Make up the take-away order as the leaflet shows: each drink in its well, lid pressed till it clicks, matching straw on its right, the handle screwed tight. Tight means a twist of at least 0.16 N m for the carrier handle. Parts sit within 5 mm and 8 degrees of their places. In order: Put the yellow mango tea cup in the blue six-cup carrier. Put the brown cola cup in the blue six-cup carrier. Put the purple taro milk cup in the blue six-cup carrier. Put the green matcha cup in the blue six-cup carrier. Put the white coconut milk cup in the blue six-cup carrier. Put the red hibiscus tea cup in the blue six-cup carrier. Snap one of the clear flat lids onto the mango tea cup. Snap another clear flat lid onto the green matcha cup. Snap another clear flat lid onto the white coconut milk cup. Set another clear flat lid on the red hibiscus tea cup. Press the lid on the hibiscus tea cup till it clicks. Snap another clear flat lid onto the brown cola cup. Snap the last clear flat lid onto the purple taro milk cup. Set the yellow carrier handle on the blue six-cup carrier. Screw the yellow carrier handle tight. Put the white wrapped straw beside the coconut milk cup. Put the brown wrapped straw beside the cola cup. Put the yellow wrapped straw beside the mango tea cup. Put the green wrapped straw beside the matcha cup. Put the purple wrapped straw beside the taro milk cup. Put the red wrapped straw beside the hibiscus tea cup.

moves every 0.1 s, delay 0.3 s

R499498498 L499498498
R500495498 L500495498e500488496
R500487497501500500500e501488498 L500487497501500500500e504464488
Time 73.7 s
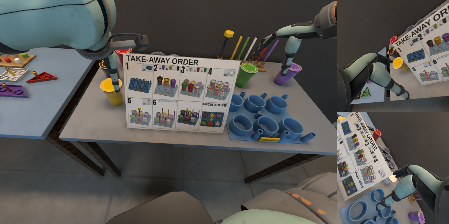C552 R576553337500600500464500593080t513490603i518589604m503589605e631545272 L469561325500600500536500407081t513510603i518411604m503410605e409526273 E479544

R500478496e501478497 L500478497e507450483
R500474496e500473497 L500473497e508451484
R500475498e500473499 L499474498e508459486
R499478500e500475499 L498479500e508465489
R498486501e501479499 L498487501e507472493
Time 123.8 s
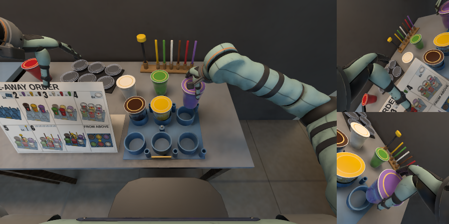C556 R523601339500600501474499597080t512492603i519590603m502587604e600576296 L429566328500600500476500403081t510525596i519399598m504399603e374523250 E500552

hold
hold
R500497498
hold
hold
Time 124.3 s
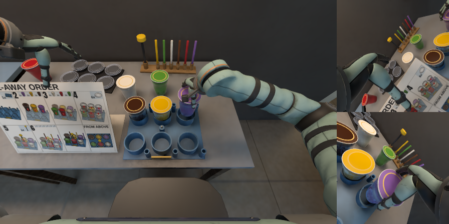C556 R522606337500600500474500597080t512492603i519590603m502587604e599579295 L429566328500600500476500403081t510525596i519399598m504399603e373523250 E500552

hold
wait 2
R500505498
R500513497
R501517498
R501518498
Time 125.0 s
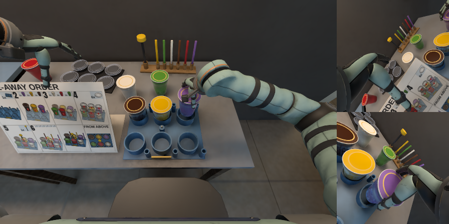C556 R522606337500600500474500597080t512492603i519590603m502587604e599580295 L429566328500600500476500403081t510525596i519399598m504399603e374523250 E500552

R501517498
R501515499
R500511499
R500507499
hold
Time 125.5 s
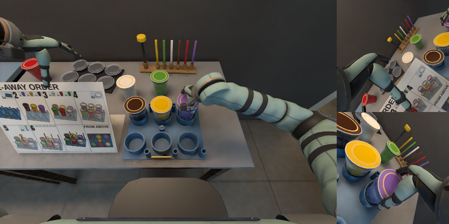C556 R522617336500600500474500597080t512492603i519590603m502587604e599586291 L429566328500600500476500403081t510525596i519399598m504399603e373523250 E500552

hold
hold
Rt499506501i500501500m500504500
Rt499487496i501508496m500514497
Ri502507496m500515496
R501498499i503507496m500515495
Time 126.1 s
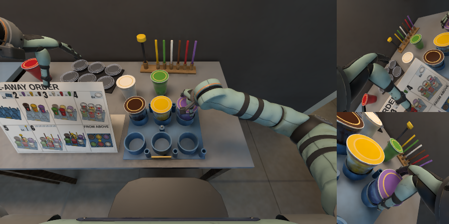C556 R522620336500600500474500597080t512492603i518590603m502587604e599587291 L429566328500600500476500403081t510525596i519399598m504399603e374523250 E500552

R501500499t499488494i501510495m500506500
Rt500490494i499503499m501500502
Rt500494496i498499501m501496503
Rt500498499i499497502
Ri499498502
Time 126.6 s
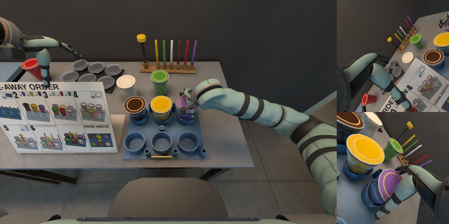C556 R522620336500600500474500597080t511476597i520603596m502605601e599587291 L429566328500600500476500403081t510525596i519399598m504399603e374523251 E500552

Rt500501501m500499501
Ri500500501
Ri500502499
R501497499t501506503i499493503m500493500
R501485499t502502500i499498500m500500496
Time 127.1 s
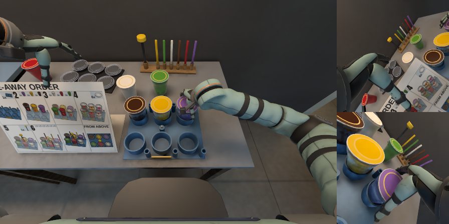C556 R522620336500600500474500597080t511477598i519600599m503601603e599587291 L429566328500600500476500403081t510525596i519399598m504399603e374523251 E500552

R502473502t503499499i499501498m500503495
R509471516t501497497m500505495
R518475531t499498498e504485505
R524483540t499499499
R527490545
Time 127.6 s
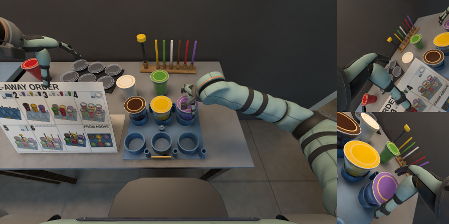C556 R524611340500600500474500597080t513478598i518600598m503601599e600582293 L429566328500600500476500403081t510525596i519399598m504399603e374523251 E500552

R527494547
R526495546
R525494542
R522495536
R516496527
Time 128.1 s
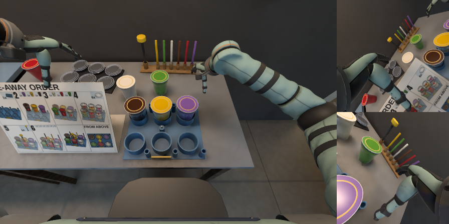C556 R535607362500600499474501596080t512477597i518601597m503602598e600578295 L429567328500600500476500403081t510525596i519399598m504399603e373523251 E500552

R511497517
R506498508
hold
hold
hold
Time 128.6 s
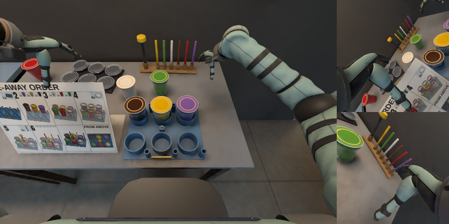C556 R544605378500600500474500596080t512477597i518601597m503602598e597574298 L429567328500600500476500403081t510525596i519399598m504399603e373523250 E500552

hold
B500500501
B500503510
B499509527
B499515544
B498518555
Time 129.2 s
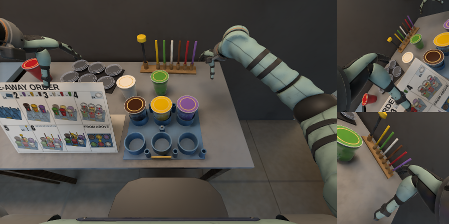C556 R544605378499600500474500597080t512477597i518601597m503602598e596574298 L429566328499600500476500403081t510525596i519399598m504399603e373523250 E500552

B498519559
B498518556
B498515545
B499510529
hold
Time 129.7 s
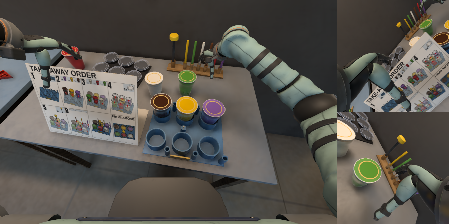C556 R545605377500600500474500597080t512477597i518601597m503602598e601574296 L429567328500600500476500403081t510525596i519399598m504399603e376523253 E500552

hold
hold
hold
hold
hold
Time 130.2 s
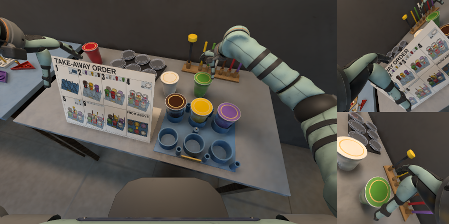C556 R545605378500600500474500597080t512477597i518601597m503602598e597574298 L430567328499600500476500403081t510525596i519399598m504399603e374523251 E500552

hold
hold
L502498499
hold
R500500499
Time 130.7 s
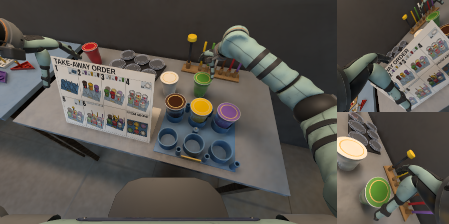C556 R545605378500600500474500597080t512477597i518601597m503602598e597574298 L429567328500600500476500403081t510525596i519399598m504399603e374523250 E500552

R499506499
R498509499
R499505499
hold
hold
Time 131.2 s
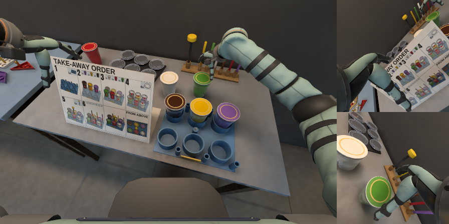C556 R544608378500600500474500597080t512477597i518601597m503602598e597576298 L429567328500600500476500403081t510525596i519399598m504399603e374523250 E500552

hold
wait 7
R500508497
R501519496
R501524497
R501524498
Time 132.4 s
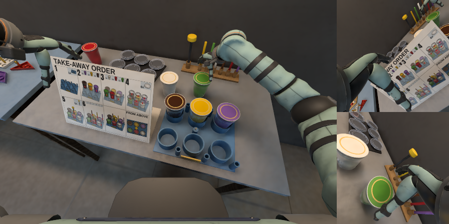C556 R544610378500600500474500597080t512477597i518601597m503602598e596577298 L429567328500600500476500403081t510525596i519399598m504399603e373523250 E500552

R501519498
R501512499
R500506499
hold
hold
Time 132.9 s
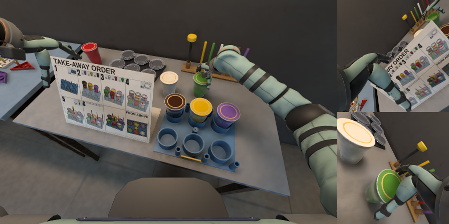C556 R544621377500600500474500597080t512477597i518601597m503602598e596582296 L429567328500600500476500403081t510525596i519399598m504399603e373523250 E500552

hold
Rt503499501i500494504m500492505
Rt503508505i500486506m500487504
Rt500514507i501485506m500487504
Rt496518506i500488505m500486503
R501499498t496517504m500488502
Rt493519503i499485503m500488502
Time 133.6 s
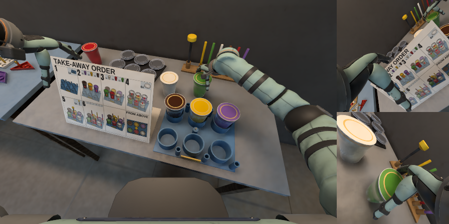C556 R544622377500600500474500597080t515479599i518596600m503596601e595582296 L429567328500600500476500403081t510525596i519399598m504399603e373523250 E500552

Rt493520502i500484503m500487501
Rt494524501m500487501
Rt498529501i499489502m500487500
Ri499488502
Rt502524502i498486503m500484500
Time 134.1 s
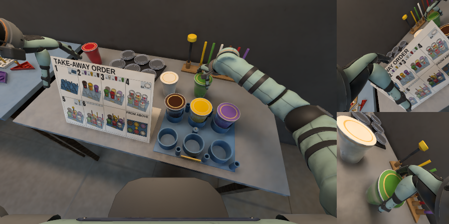C556 R544622377500600501474499597080t507490602i519587604m503585604e596582295 L429567328500600500476500403081t510525596i519399598m504399603e374523250 E500552

Rt503521501
R500497500
R500486500
R500471498
R500458488
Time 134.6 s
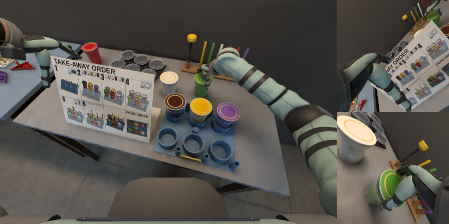C556 R544622377500600500474500597080t507495603i519590602m503588604e596582296 L429567328500600500476500403081t510525596i519399598m504399603e374523251 E500552

R499451478
R498451470
R497453466
R497454465
R496455464499499500500
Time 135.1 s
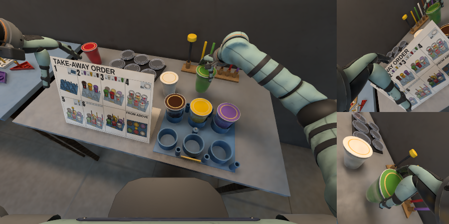C556 R543602369500600500474499597080t509496604i518592602m503590604e602574295 L429567328500600500476500403081t510525596i519399598m504399603e373523250 E500552

R495456463
R494458462
R490463459
R485470456
R478483455
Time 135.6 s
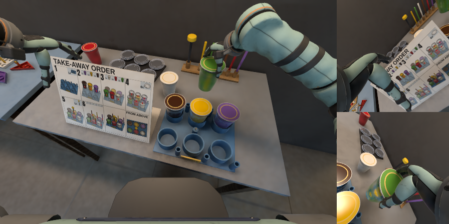C556 R541582351500600500473500596080t510496604i518593601m502590603e608563294 L429567328500600500476500403081t510525596i519399598m504399603e373523250 E500552

R472496456
R468510460
R466521465e476505518
R467528471
R468533475
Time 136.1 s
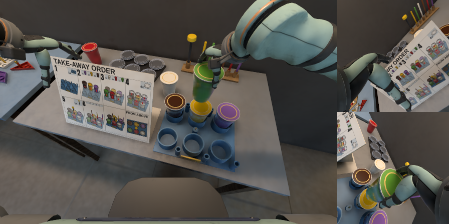C556 R528575327500600500473500596080t510496604i518593601m502590603e607549297 L429567328500600500476500403081t510525596i519399598m504399603e373523251 E500552

R469535477
R469535478
R472532480e467526509
R476528483
R482521487
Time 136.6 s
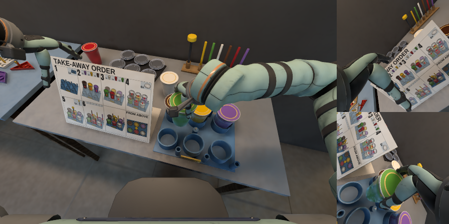C556 R510595314500600500473500596080t510496604i518593601m502590603e589558306 L429567328500600500476500403081t510525596i519399598m504399603e374523250 E500552

R489513491
R495505495
hold
hold
hold
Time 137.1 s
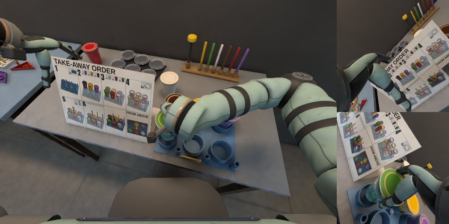C556 R501606308500600500473500596080t510496604i518593601m502590603e579567308 L429567328500600500476500403081t510525596i519399598m504399603e374523251 E500552

hold
R501498498
hold
hold
R501497499
hold
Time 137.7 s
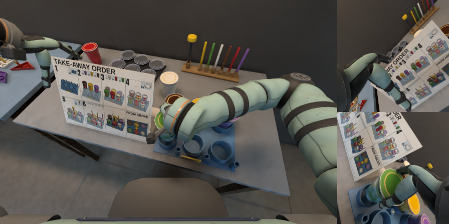C556 R501606308500600500473500596080t510496604i518593601m502590603e579567308 L429567328500600500476500403081t510525596i519399598m504399603e374523250 E500552

R501498499
R500504496
R500511494
R500516495
R501519497
R501518498
R501516498
R501511498
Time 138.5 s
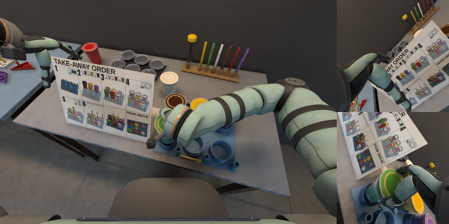C556 R501611307500600500473500596080t510496604i518593601m502590603e578571307 L429567328500600500476500403081t510525596i519399598m504399603e374523251 E500552

R501506499
R501502499
hold
hold
Rt499506501i500498501m500503500
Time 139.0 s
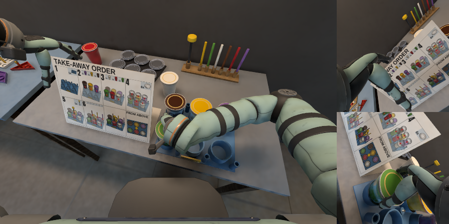C556 R501620306500600500473500596080t510496604i518593601m502590603e579578304 L429567328500600500476500403081t510525596i519399598m504399603e374523251 E500552

Rt499489497i502507496m500513497
Rt499487496m500515495
Rt499487495i502505496m500515494
R501500499t500486494i501508496m500504500
Rt500488494i499501500m501497503
Rt500493496i499497503m501494504
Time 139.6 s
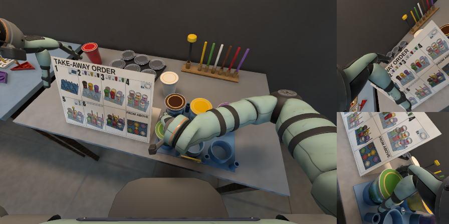C556 R501620306500600500473500596080t509484601i520599598m502605599e579578304 L429567328500600500476500403081t510525596i519399598m504399603e374523251 E500552

Ri499496503
Rt500497498
Ri500501500m500499501
hold
Ri500502499
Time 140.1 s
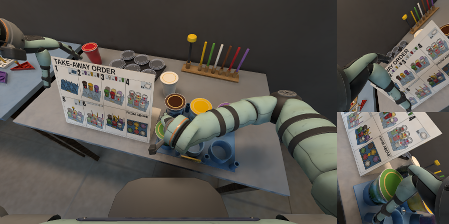C556 R501621307500600500473500596080t509475596i520600599m503602603e579578304 L429567328500600500476500403081t510525596i519399598m504399603e374523251 E500552

R501496499t503508505i498493503m500493500
R501484499t504504502i498498500m500499496
R503472502t503502500i498501498m500502495
R511470515
R519474531i500503498
R525481541t500499499m500501499
R528487545e531496489
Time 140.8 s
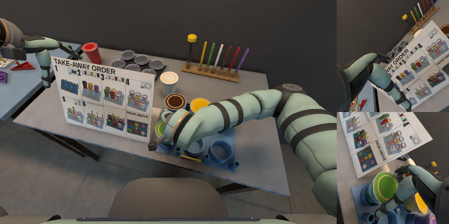C556 R503611310500600500473500596080t513478597i518600598m503601599e582571306 L429567328500600500476500403081t510525596i519399598m504399603e374523251 E500552

R526490547
R520491549
R512490551
R504491552
R494491551
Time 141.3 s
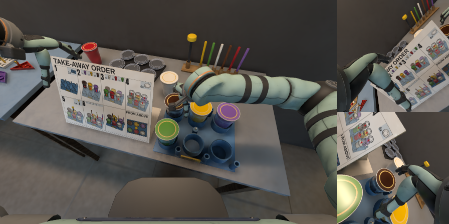C556 R515604335500600499473501596080t513478597i518601597m503602598e595567302 L429566328500600500476500403081t510525596i519399598m504399603e373523250 E500552

R486491551
R479493549
R476497546
R478506540
R482514532
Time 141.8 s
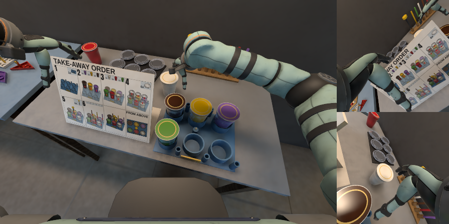C556 R511600363500600498473501596080t513478596i518601597m503602598e583564307 L429566328500600500476500403081t510525596i519399598m504399603e374523250 E500552

R489517519
R495516507
R498510500
hold
hold
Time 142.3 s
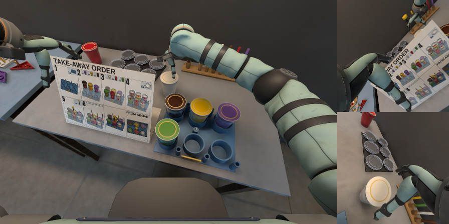C556 R503607378500600499473501596080t513478596i518601597m503602598e568566310 L429567328500600500476500403081t510525596i519399598m504399603e374523250 E500552

hold
R501499499
hold
hold
hold
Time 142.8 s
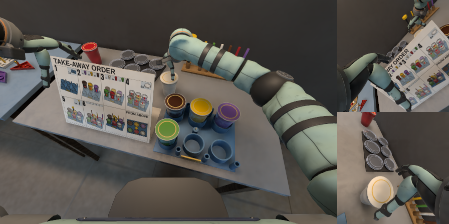C556 R503608379500600500473500596080t513478596i518601597m503602598e568567310 L429566328500600500476500403081t510525596i519399598m504399603e374523250 E500552

R502508497
R502518496
R501524497
R501524498
R501519498
R501512499
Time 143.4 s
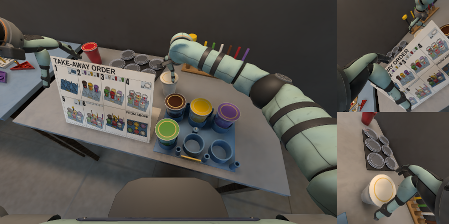C556 R503612378500600500473500596080t513478596i518601597m503602598e568569309 L429566328500600500476500403081t510525596i519399598m504399603e374523250 E500552

R501505499
hold
R501499498
hold
hold
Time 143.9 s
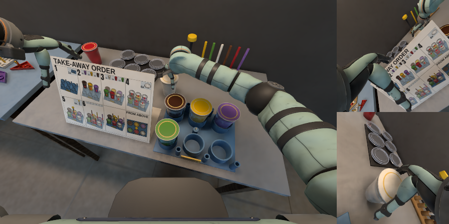C556 R503622378500600500473500596080t513478596i518601597m503602598e567574308 L429566328500600500476500403081t510525596i519399598m504399603e374523250 E500552

hold
Rt503499501i501494504m500491505
Rt504508505i501486505m500487504
Rt502513507i501485506m500486504
Rt496516506i500488504m500486502
Rt495515504i499494503m500488502
Rt492515503i499485503m500488502
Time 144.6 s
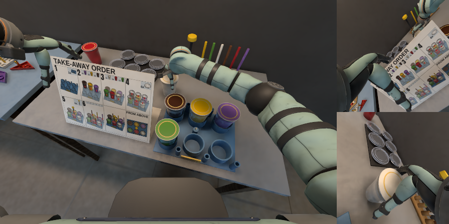C556 R503622378500600500473500596080t515480599i519593601m503592602e567574308 L429566328500600500476500403081t510525596i519399598m504399603e374523250 E500552

Rt490516501m500487501
R502499499t491520501m500486501
Rt495525502m500487500
Rt499523502m500485500
Rt503521502
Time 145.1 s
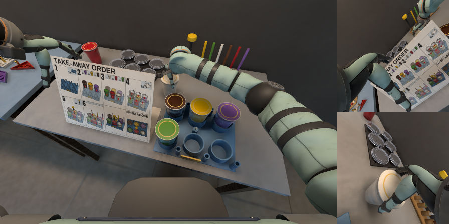C556 R503622378500600500473500596080t506491602i519586603m503585604e567574308 L429566328500600500476500403081t510525596i519399598m504399603e374523250 E500552

Rt505520502i498487502
R501497499
R501487499
R501473500
R501460499
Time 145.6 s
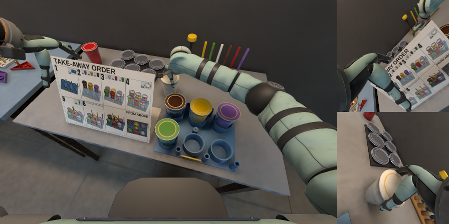C556 R503622378500600500473500596080t509494603i518588602m503587604e567574308 L429566328500600500476500403081t510525596i519399598m504399603e374523251 E500552

R501450498e502475506
R500447497e501472506
R500447498e499472506
R501453499 L501499499
R501459499
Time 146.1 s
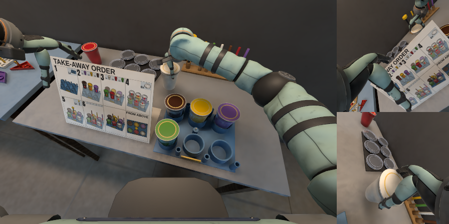C556 R503605378500600500473500596080t510495604i518590602m502589604e569567309 L429567328500600500476500403081t510525596i519399598m504399603e374523250 E500552

R501468499
R501478498
R501487498
hold
hold
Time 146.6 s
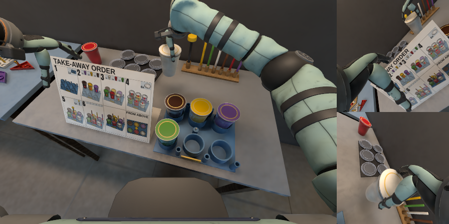C556 R503583377500600500473500596080t510495604i518590602m502589604e569554312 L429567328500600500476500403081t510525596i519399598m504399603e374523250 E500552

hold
hold
hold
R502497498501500500500
hold
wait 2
